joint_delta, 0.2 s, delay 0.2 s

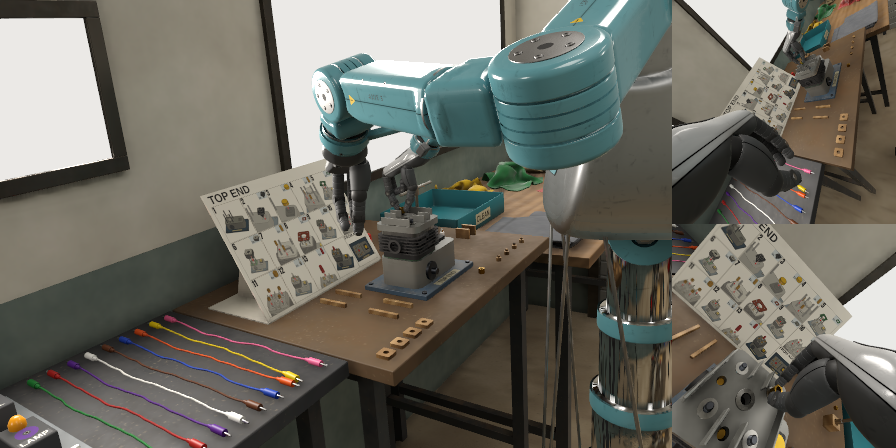R joints 28 33 -45 108 9 -84 62, 468 -210 174, 0 -1 -100, 96 -27 1, 2, tips 15 33 124, 16 57 125, 7 45 63. L joints 27 67 -33 118 82 -60 -20, 391 269 276, 0 0 -100, -57 82 0, 18, tips 15 -30 124, 21 -63 126, 4 -63 126. Torso joints 510. Base. Camera 85 1021 498, 39 -88 -26, -92 -38 -10

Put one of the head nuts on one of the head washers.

R499500500499500502500507t500495500i499505500m500499501 L500500500500500500500501t500500500i500500500m500499500
